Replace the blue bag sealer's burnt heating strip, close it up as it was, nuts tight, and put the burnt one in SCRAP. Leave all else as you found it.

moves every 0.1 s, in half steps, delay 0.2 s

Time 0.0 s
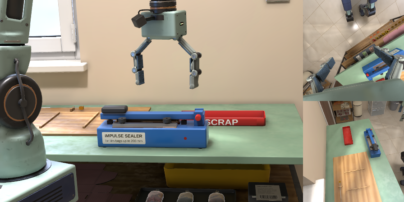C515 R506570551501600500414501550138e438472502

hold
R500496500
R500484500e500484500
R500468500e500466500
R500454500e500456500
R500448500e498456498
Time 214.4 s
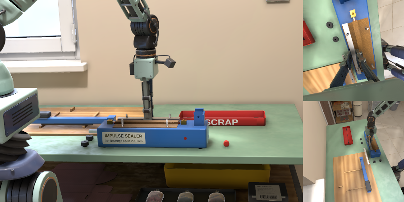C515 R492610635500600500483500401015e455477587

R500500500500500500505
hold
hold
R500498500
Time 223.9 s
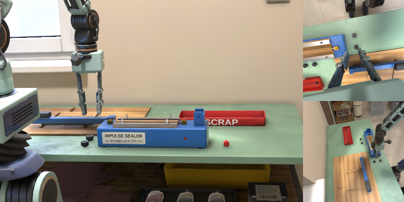C515 R444609643500600500402500519035e421464603

R498536500
R500530500
R500524500
R500514500
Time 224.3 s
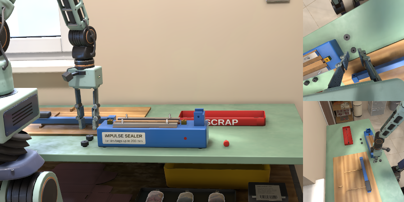C515 R443619643500600500405500532035e422470610

hold
hold
R500500500
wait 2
R500504500
R500510500500502500500
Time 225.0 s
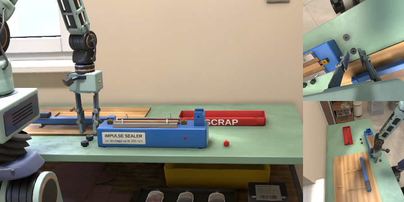C515 R443620643500600500405500532035e423471611

R500522500
R500530498
R500524500
R500512500500500500481
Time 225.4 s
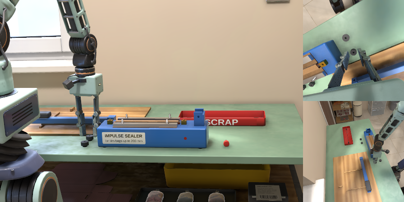C515 R443625643500600500405500533035e424474613

hold
R500500498500498500500
hold
R500500500
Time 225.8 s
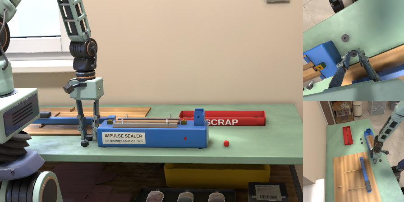C515 R443626643500600500405500532023e425475614

hold
R500500500500500500491
hold
hold
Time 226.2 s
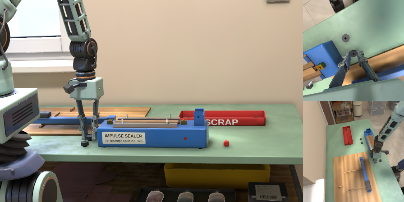C515 R443626643500600500405500532022e425475614

R500488500
R500472500500494500500
R506446499500456500500
R514426499500416500500
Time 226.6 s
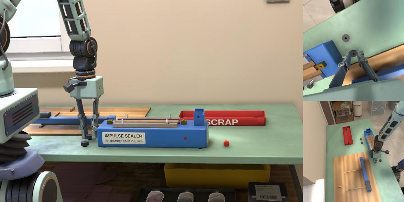C515 R443623643500600500405500530022e424473612

R528418497500400502500
R540420494500396502500
R552428493500396502500
R561438490502394500500
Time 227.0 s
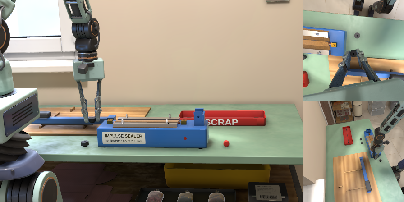C515 R448607642500600500407500462022e428464598

R571450489502394500500
R577466488500396500500
R581490490500394500500
R575516489502398500500
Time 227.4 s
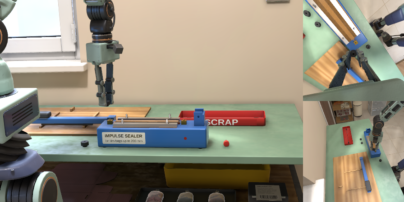C515 R463595640500600500461500408022e437462585

R552534493502414500500
R526540495502434500500e536528500
R508526499502464498500e515514507
R500510500500488498500
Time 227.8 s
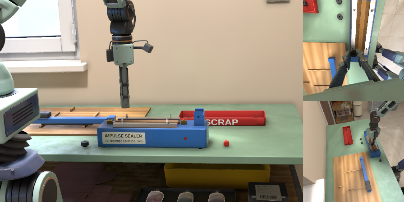C515 R475601638499600500524500403022e449469582

hold
R500500500
hold
R500502500
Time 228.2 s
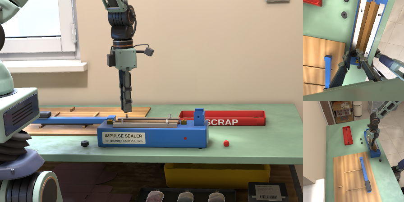C515 R475602638500600500529500404022e449469583

R498506502
R498508502
R498508500
R500510500
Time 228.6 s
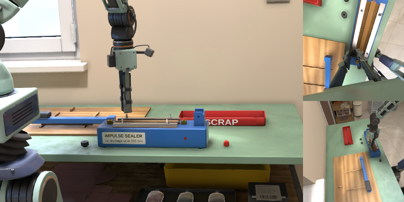C515 R475603638500600500529500404022e449470583

R500512500
hold
hold
hold
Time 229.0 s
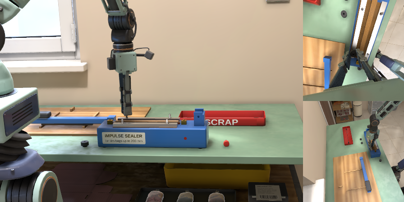C515 R475605638500600500529500404022e450471584

R500506500
R500510500
R500508500
R502504500502508500500
R502504500500546500500
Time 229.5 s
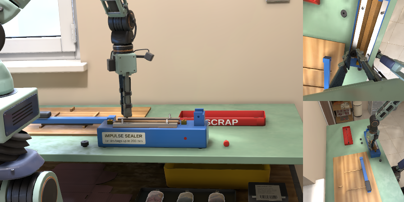C515 R474606638500600499529499404022e450471585

R502504500500588500500
R502504500500608500500
R502504500498610500500
R502504500498612500500
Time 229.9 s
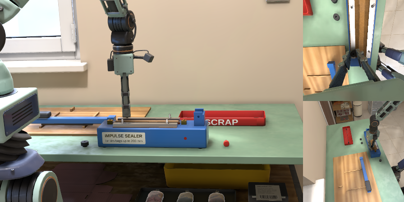C515 R474606638500600500487500401022e447470588

R502504500498614500500
R502504500498612500500
R502504500498614500500
R502504500498614502500
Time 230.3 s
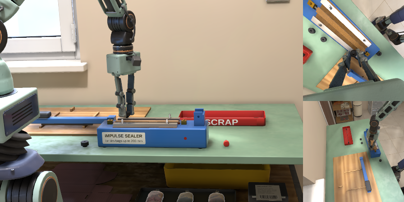C515 R475606638500600500418500442022e440469594

R502504500498612502500
R502504500498612500500
R502504500498612500500
R502504500498612502500
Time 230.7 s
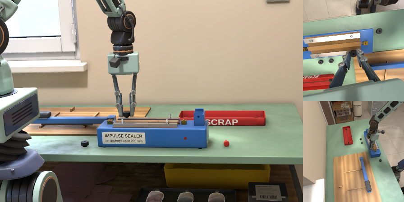C515 R475606638500600501402500521022e434468600

R502506500498614502500
R502506500498614500500
R502506500498610500500
R502506500498612500500
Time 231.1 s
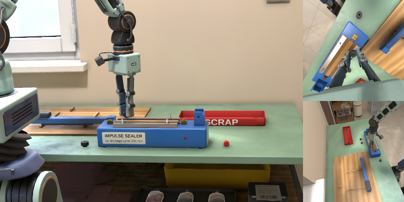C515 R475606638500600501449499586022e428469605

R502506500498612500500
R502506500498614500500
R502506500496614500500
R502506500496612500500
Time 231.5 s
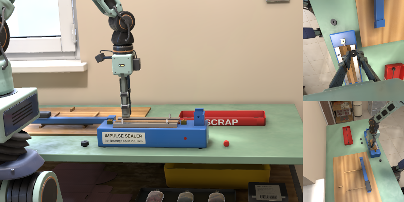C515 R475606638500600501529499596022e422471611

R502506500498612500500
R502506500498612500500
R502506500498608500500
R502506500498572500500
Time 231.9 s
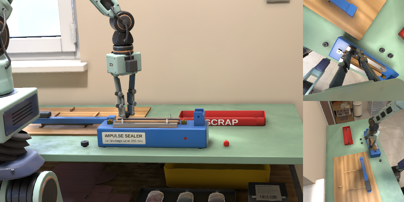C515 R475606638500600501590500544022e416474617

R502506500498526500510
R502506500498466500508
R500502500500416500500
R500498500502394500500
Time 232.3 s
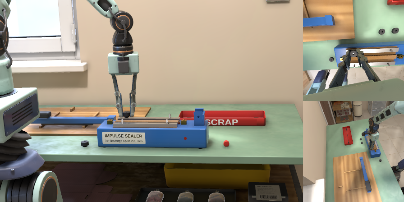C515 R475607638500600500600500507030e414476619

R500498500502388500500
R500500500500388500500
R500498500500390500500
R500498500500388500500
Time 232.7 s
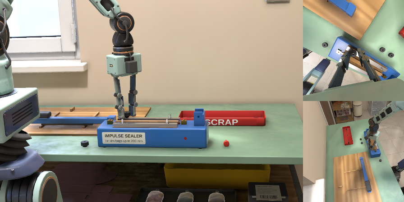C515 R475607638500600500566500575030e421472613

R500500502502388500500
R500500500502390502500
R500500500500388502500
R500500500500390500500
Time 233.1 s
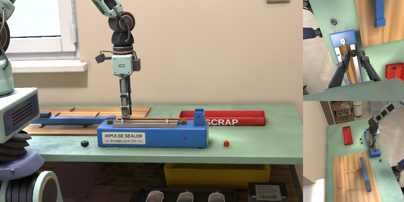C515 R475607638500600500488500599030e427470607

R498500500502386500500
R500500500502388500500
R502500500500390500500
R500500500500390500500
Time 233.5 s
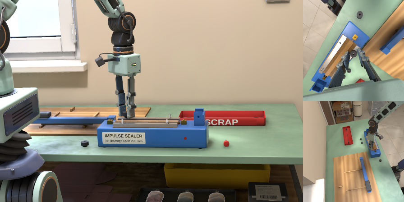C515 R475607638500600500418500557030e433469601

R498500500502388500500
R500500498502388500500
R500500500500388500500
R500500500500388500500
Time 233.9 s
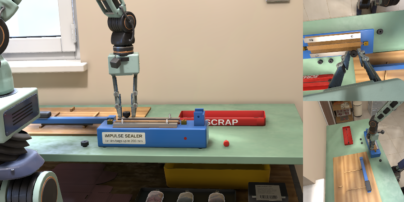C515 R475607638500600500402500479030e439469595

R500500500502388502500
R500500498502390502500
R502500500502388500500
R500500500500388500500
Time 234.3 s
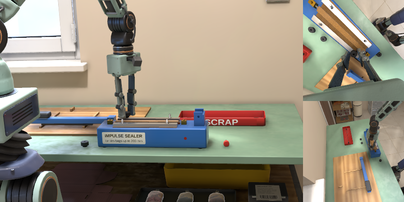C515 R475607638500600500450500413030e446470589

R498500500500388500500
R500500500502390500500
R500500500502394500500
R500500500502430500500
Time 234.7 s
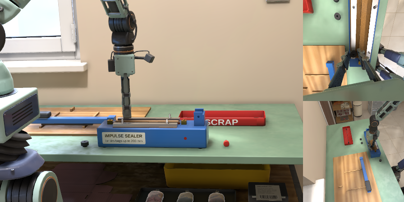C515 R475607638500600500531500405030e452472583

R500500500500466500486
R500498500500486500500
R500496500
R500496500500498500500
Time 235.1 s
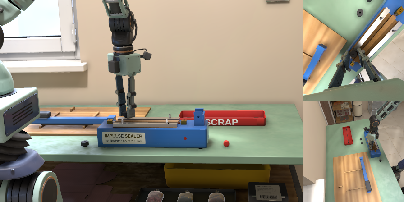C515 R475607638500600500569500428030e455474581

hold
hold
hold
hold
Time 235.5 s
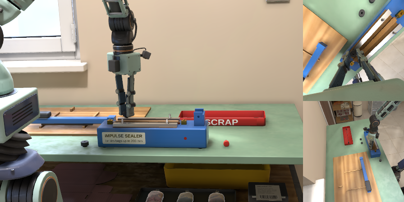C515 R475606638500600500571500429023e455473580

R502500500500500500491
hold
hold
R502500500500548500500
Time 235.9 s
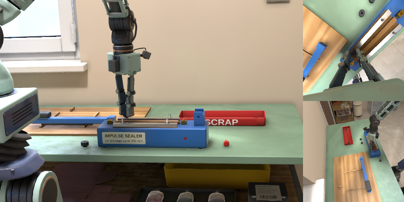C515 R475606638500600500571500429022e455474580

R500500500500594500500
R500500500498612500500
R500500500498612500500
R500500500498612500500
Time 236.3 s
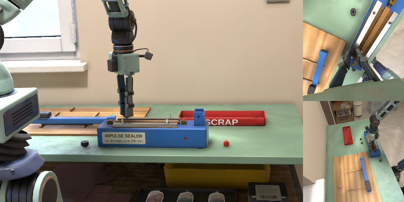C515 R475606638500600500533500406022e451471584

R500500500498610500500
R500502500498610500500
R500502500498612500500
R500502500498612502500
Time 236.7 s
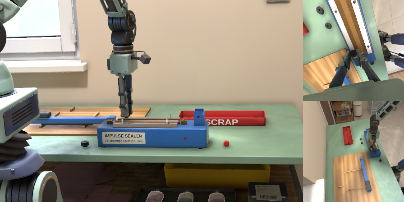C515 R475606638500600501453501412022e444469590

R500502500496612502500
R500502500496612502500
R500502500498612500500
R502502500498612500500
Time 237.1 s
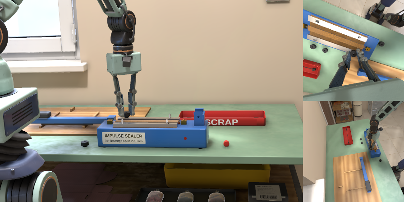C515 R475606638500600500403500477022e438468596

R502502500498612500500
R502502500498610500500
R502502500498612500500
R502502500498612500500
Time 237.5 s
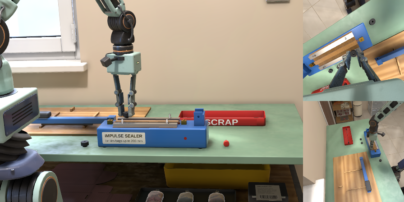C515 R474606638500600500418500557022e432468602

R502502500498612500500
R502502500498612500500
R502502500498612500500
R502502500498612500500
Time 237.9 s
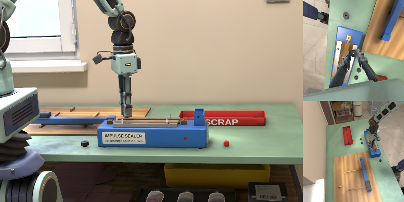C515 R474606638500600500487499599022e426470608

R502502500498612500500
R502502500496612500500e463520538
R502502500496612500500
R502502500496612500500
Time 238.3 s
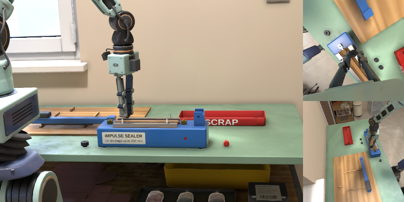C515 R474606638500600501565499576022e419472614

R502502500498606500500
R502502500498570500500
R502502500498526500510
R502502500500464500508
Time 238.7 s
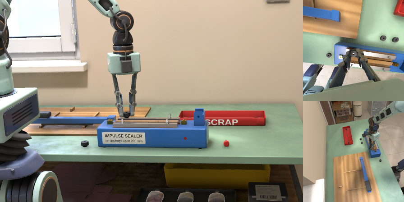C515 R474606638500600501600500508022e413476619

R502502498500414500500
R500500498500394500500
R498500500500388500500
R500500500500388500500
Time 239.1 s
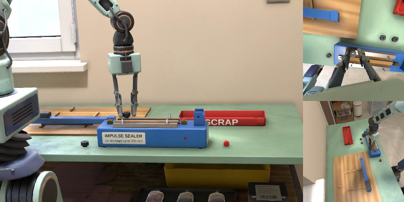C515 R475606638500600500591500542030e417474616

R500500498500388500500
R500500498502388500500
R498500500502388502500
R500500500500388500500
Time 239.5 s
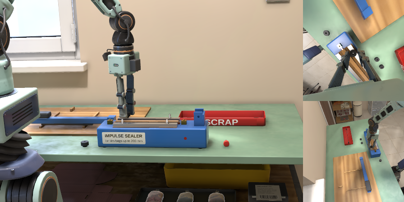C515 R475606638500600500530500595030e424471610

R500498500500390500500
R500498500502388500500
R500500500502388500500
R500500500500390500500
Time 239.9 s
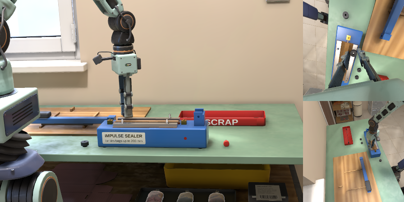C515 R475606638500600500449500586030e430469604

R500500500500388500500
R500500500500390502500
R500500500500390502500
R500500500502388500500
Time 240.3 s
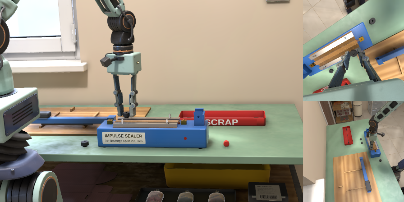C515 R475606638500600500402500520030e436468598

R500500500502388500500
R500500500502388500500
R500500500502390500500
R500500498500388500500
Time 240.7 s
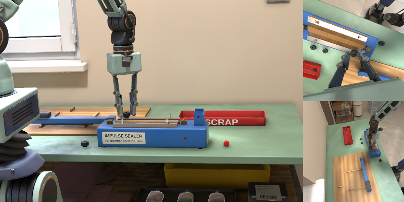C515 R475606638500600500419500441030e442469592

R500500500500388500500
R500500500502388500500
R500500500502388500500
R500500500500388500500
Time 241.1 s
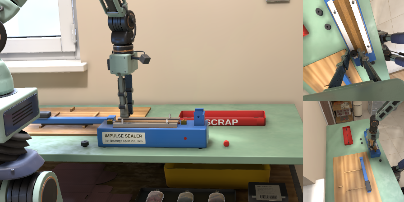C515 R475606638500600500490500401030e448471586

R500500500500396500500
R500500500500430502500
R500500500500466502486
R500500500500488500500
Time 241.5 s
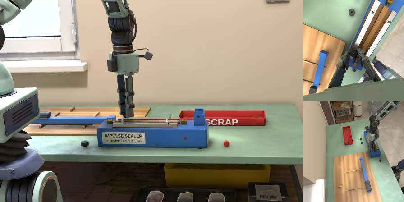C515 R475606638500600500563500422030e454473581

R500502500502494500500
hold
R500500498500500500500
hold
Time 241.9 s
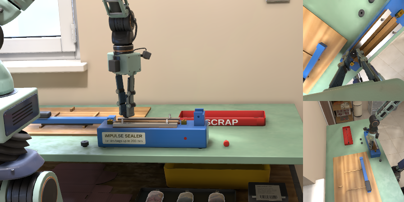C515 R475606638500600500571500429023e455474580

R500500498500500500491
hold
hold
R500502498498548500500
